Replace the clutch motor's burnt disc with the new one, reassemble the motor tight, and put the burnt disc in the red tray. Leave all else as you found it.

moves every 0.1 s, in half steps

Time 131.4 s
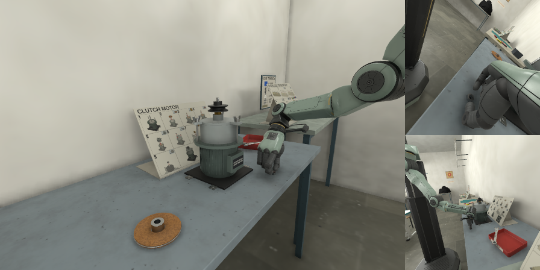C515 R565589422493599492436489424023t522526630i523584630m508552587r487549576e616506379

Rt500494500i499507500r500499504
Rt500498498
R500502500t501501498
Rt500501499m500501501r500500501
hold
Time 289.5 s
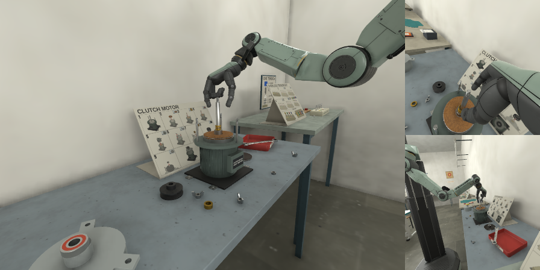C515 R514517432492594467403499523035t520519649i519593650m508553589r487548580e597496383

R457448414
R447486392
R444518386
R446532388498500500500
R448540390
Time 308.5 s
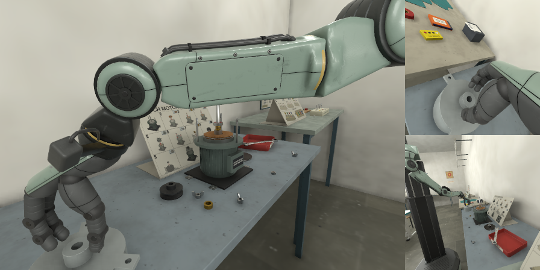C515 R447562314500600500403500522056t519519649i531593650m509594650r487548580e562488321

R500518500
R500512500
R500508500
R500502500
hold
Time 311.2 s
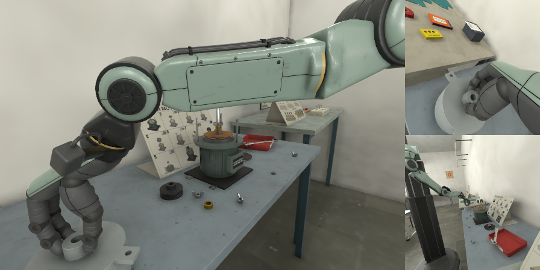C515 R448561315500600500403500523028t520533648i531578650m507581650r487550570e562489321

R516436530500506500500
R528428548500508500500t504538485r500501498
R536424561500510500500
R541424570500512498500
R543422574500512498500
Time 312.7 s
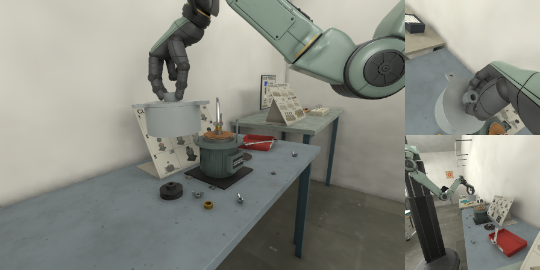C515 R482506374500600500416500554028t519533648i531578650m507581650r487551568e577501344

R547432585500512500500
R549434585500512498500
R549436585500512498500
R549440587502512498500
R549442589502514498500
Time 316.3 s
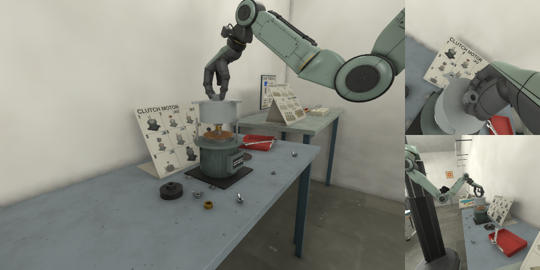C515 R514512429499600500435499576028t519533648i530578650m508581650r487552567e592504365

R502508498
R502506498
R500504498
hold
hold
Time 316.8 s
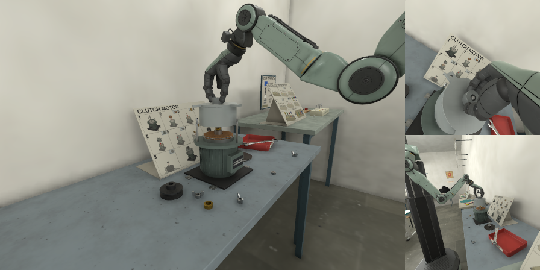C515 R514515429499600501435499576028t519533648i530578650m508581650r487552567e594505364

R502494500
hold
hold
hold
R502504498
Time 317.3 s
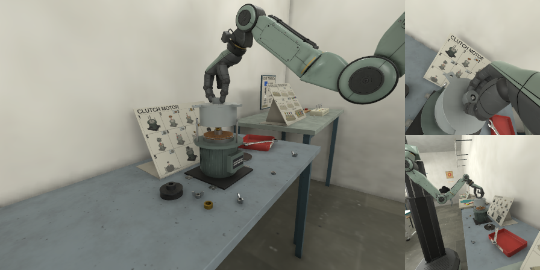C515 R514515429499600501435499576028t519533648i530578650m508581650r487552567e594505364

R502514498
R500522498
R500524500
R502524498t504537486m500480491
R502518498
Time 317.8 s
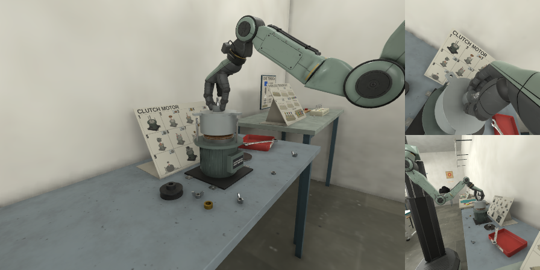C515 R514523429499600500435499576028t519532648i530578650m508581650r487552567e596507362

R502512498
R500508500
R500506500
R502504498
hold
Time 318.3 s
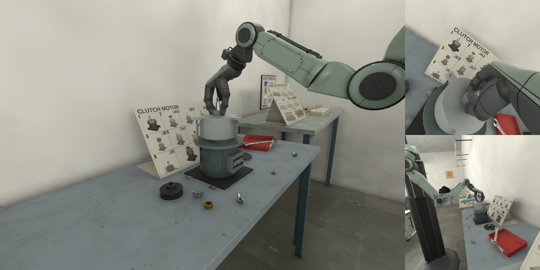C515 R514527429499600500435499576028t519532648i530578650m509581650r487552567e598508361

hold
hold
hold
R500500500
R500506498
R502506498
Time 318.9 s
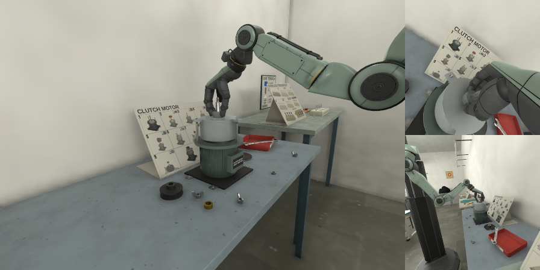C515 R514528429499600501435499576028t519532648i530578650m509581650r487552567e598509360

R502504498500502500500
R500500500500516500500
R500496500500524500500
R500494498500504500500
R502494498502478500500
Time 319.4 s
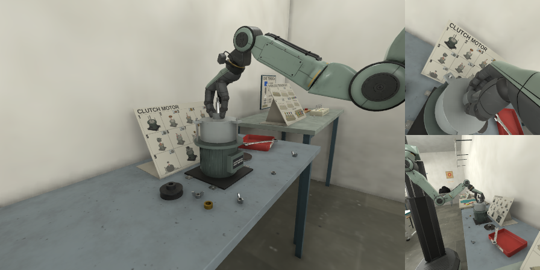C515 R514529429499600500439499579028t517532648i530577650m509581650r487552567e597509359

R504496499502466500500
R502496498500470500500
R502496498498494500500
R500496498500520500500
R498494498500534500500
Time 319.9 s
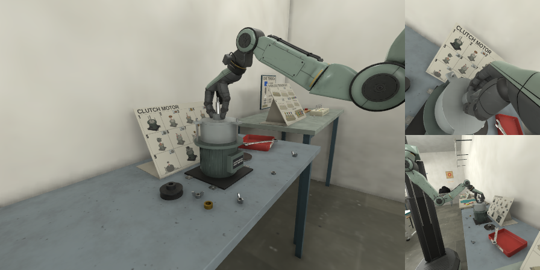C515 R514530429499600500436499577028t519532649i530578650m509580649r487552567e599509360

R500494498500536500500
R502494500502532500500
R502496500502524500500
R502494500500502500500t510537486i498482493m498478491
R504494499500478500500
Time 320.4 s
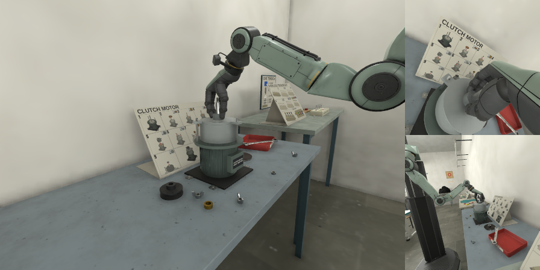C515 R513530429499600501448499585027t516533648i531576649m509582650r487552567e597509358

R504494499500466500500
R504496501500464500500
R502496500500466500500
R502496498500472500500
R501496496500496500500
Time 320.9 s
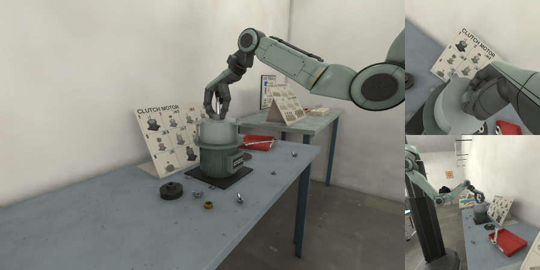C515 R514530429499600501426499568028t524532649i531578650m509579649r487552567e599509361

R501496496500522500500t500538485m499482492
R501496496500534500500
R500496498500538502500
R500496500500538502500
R502496500502532500500
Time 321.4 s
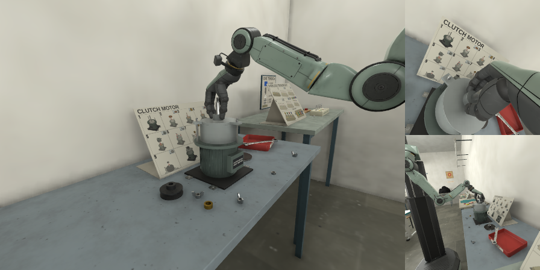C515 R513530429499600500451499587027t515533648i532576649m510582650r487552567e597509359

R502496500502506498500t509537486m498478491
R504496499500480498500
R504494501500468500500
R504496501500470502500
R502496498500482502500
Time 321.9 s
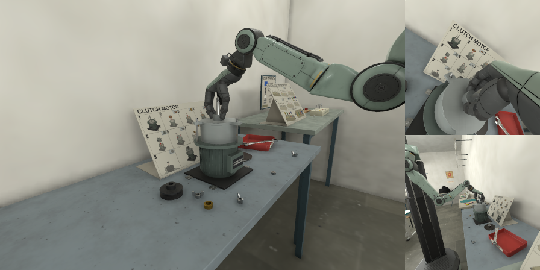C515 R514530429499600501437499578028t520532649i532577649m509581650r487552567e598509359

hold
hold
R500500498t504529491i497486496m499485494
Rt501510498i499495499m500495498
Rt500499500i501500500m500501500
Ri500500499
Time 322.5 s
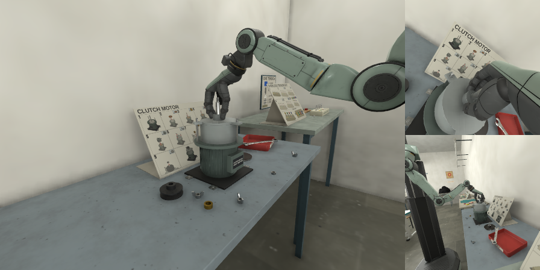C515 R514530429499600501435499576030t521531649i532578650m509582650r487552567e599509360

Ri500501500
Rt500500499m500501500
Rt500498500i500503500m500502500
R502500500t500493500i500506500m500506500r500499503
Rt500491500i499510500m500510499r500499506
Rt499490500i499511500m499511500r500499506
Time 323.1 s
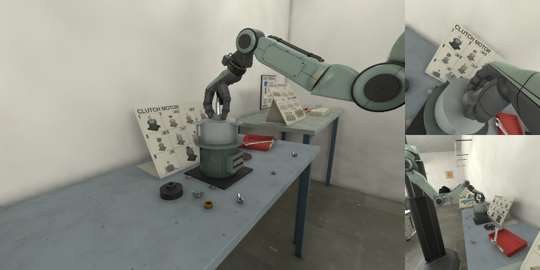C515 R514530429499600501435499576045t520524649i532586650m509589650r487551571e599509360

Rt499494500m499506500r500499506
Rm500501500r500498505
Rr500498505
hold
R500500500m500499500
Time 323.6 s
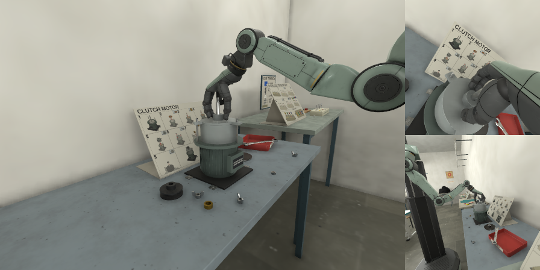C515 R514530429499600501435499576057t519518649i531593650m509594650r487548579e599509360

hold
R500496500
R500490500
R500482500
R500478500
R500472500
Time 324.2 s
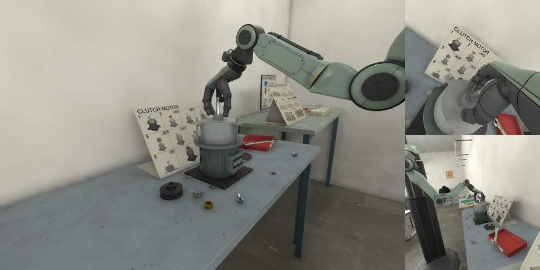C515 R514527429499600501435499576057t519518649i531593650m509594650r487548579e598509360

R500456500
R500446500
R500466500
R500490500
hold
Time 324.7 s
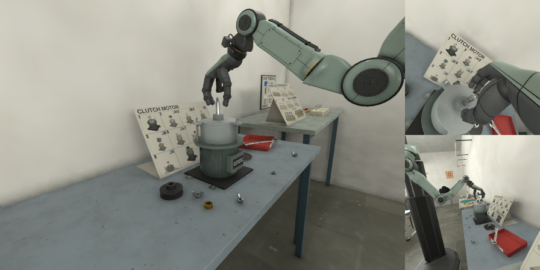C515 R514518429499600501435499576057t519518649i531593650m509594650r487548579e595506363

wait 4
R500500502
hold
hold
hold
Ri500502501m499499500
Rt500493501i498510502m499489496
Rt500482502i494518502m498470477
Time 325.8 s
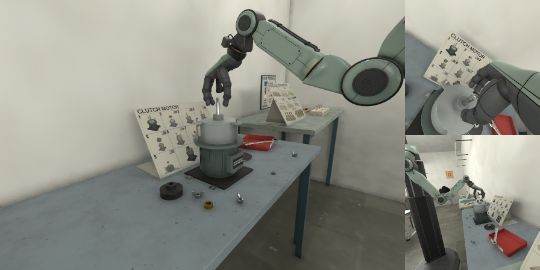C515 R514518429499600501435499576059t519516649i530597651m508590648r487548579e595506363

Rt500476500i491525499m499463455
Rt500478498i493520497m501475450
Ri495511497
Rt500494498
Rm500499496
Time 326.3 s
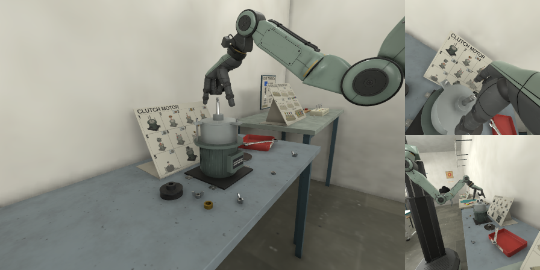C515 R514518429499600501435499576082t519488648i520624649m508553592r487548579e595506363

hold
R494496485500504500500t500507501i499497501m500500499
R485488460500514500500t500511501i499493501
R477490441500520498500t500513501i500490501
R474500434500522498500t500511500i500490500
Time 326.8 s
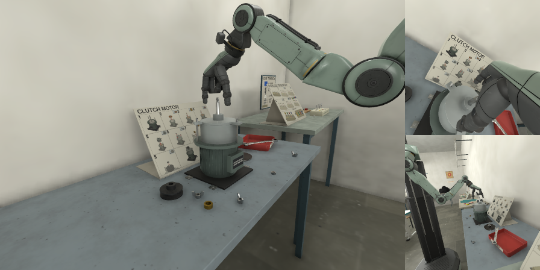C515 R511517422499600501442499582067t519498649i519616650m508552590r487548579e593507359

R476512436500522500500t500510500i500491500
R478524439500522500500t500510500i500491500
R479532445498522500500t500511500i500490500
R479540447498522500500t500511500i500489500
R480546451500522500500t500510500i500489500
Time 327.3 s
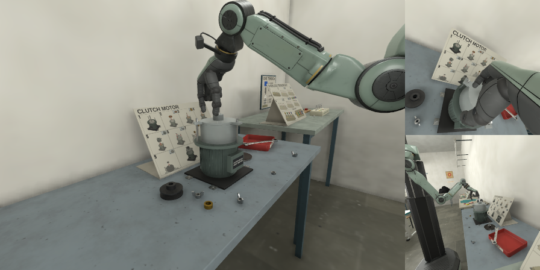C515 R505522407499600500459499591045t519514649i519602650m508552590r487548579e590508349

R484550456500522498500t500509500i500490500
R485552460500522500500t500509500i500490500
R487554462500522500500t500509500i500489500
R488558466500522500500t500509500i501489500
R488560470500522500500t500501500i500496500
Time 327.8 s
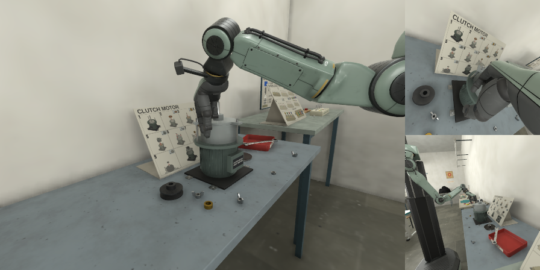C515 R501539394500600501482499598019t519530649i520583650m508552590r487548579e589509342

R489562472500522500500t501514497i502485497m500500497r500500498
R491564475500522500500t500501500i500497500m500500499r500500501
R493564479500522500500t500502501i500499501m500500501r500500501
R494564483498522500500t501507498i501493498m499500500r500500499
R496562487498520500500t500499500i500501500m500500501r500501500
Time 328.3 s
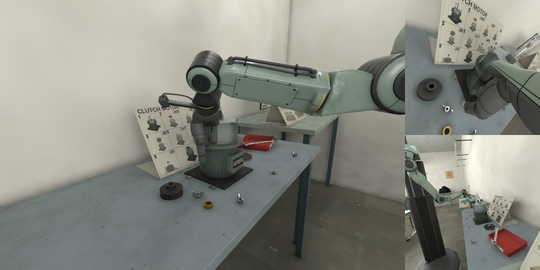C515 R498555388500600501502499600011t519535649i521577650m508552589r487548580e585507339

R495554491500518502500t500498501r500500501
R499546494500514502500r500500501
R501538496500512500500
R498528498500510500500
R498524498500508500500
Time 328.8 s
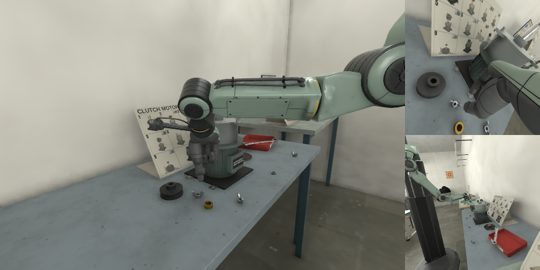C515 R497569386500600500518500598011t520535649i521577650m508552590r487548580e580504339

R500522498500506500500
R500516500500506500500
R500514500
R500516500
R502514500
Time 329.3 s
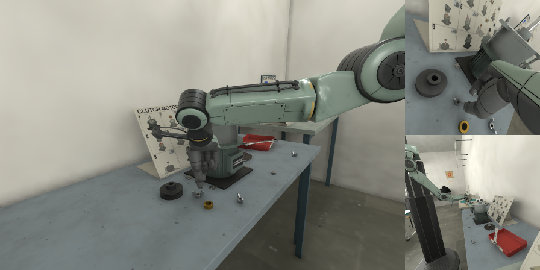C515 R497575386500600500522500598011t520535649i521577650m508552590r487548580e578502340

hold
hold
hold
R501514496500504500500
R501530494500506500500
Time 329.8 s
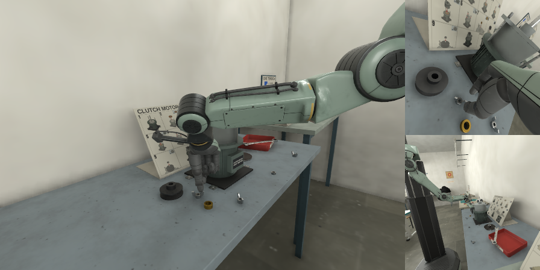C515 R497577386500600500523500597011t520535649i521577650m508552590r487548580e577502340

R499530494500504500500
R498522498500504500500
R502516500
R500512500500502502500
R500508500
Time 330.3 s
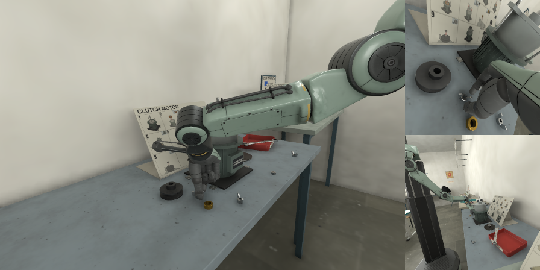C515 R497583385500600500527500596011t520535649i521577650m508552590r487548580e574499340

hold
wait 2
Rt500506499i500498500
Rt500507499i500496500
Rt500506500i500496500
Rt500503500i501496500
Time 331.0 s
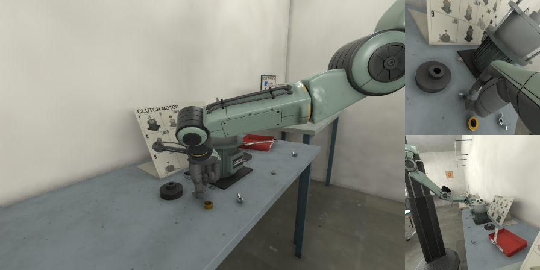C515 R497583385500600500527500596005t520540648i521575650m508552590r487548580e574499340

Rt500503500i501496500
Rt500504500i501496500
Ri500496500
Rt500504500i500496500
Rt500504500i500496500
